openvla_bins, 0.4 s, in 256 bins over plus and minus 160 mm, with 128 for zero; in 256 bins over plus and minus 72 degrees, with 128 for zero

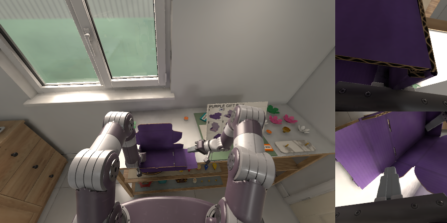R 141 248 816, -69 34 63, -70 -51 -50, 0. L -182 292 857, -4 19 98, -100 2 -5, 13. Base. Camera 827, 0 -72 -69

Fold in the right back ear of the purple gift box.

122 108 184 152 116 115 0 128 128 128 128 128 128 10 128 128 128
